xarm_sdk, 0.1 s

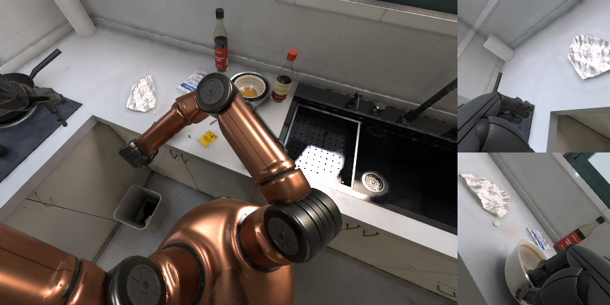R 518 68 42, 29 -16 -94, 82 -47 33, 0, tips 14 33 105, 18 45 106, 4 43 104, -11 45 103. L 590 316 209, 0 0 -100, -100 0 0, 81, tips 13 10 103, 18 -89 104, 3 -89 105, -11 -90 102. Camera 40 -24 659, 43 -17 -88, -37 -93 0
right.set_servo_cartesian([517.7, 68.4, 42.1, 160.6, -0.6, 60.1])
right.set_gripper_position(0)
right.move_thumb(14.0, 32.9, 104.8)
right.move_index(18.4, 45.1, 106.3)
right.move_middle(3.6, 43.2, 104.2)
right.move_ring(-10.8, 44.9, 102.8)
left.set_servo_cartesian([589.9, 316.2, 208.6, 180.0, 0.0, -90.0])
left.set_gripper_position(850)
left.move_thumb(12.6, 10.3, 103.3)
left.move_index(17.7, -89.0, 104.3)
left.move_middle(3.4, -89.5, 105.3)
left.move_ring(-10.6, -90.1, 102.1)

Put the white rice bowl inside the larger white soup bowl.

right.set_servo_cartesian([517.6, 68.2, 41.8, 160.6, -0.6, 60.1])
right.move_thumb(17.0, 64.8, 86.9)
right.move_index(15.9, 24.4, 96.2)
right.move_middle(4.4, 37.2, 101.1)
right.move_ring(-9.6, 39.0, 99.7)
left.set_servo_cartesian([590.0, 316.1, 208.6, 180.0, 0.0, -90.0])
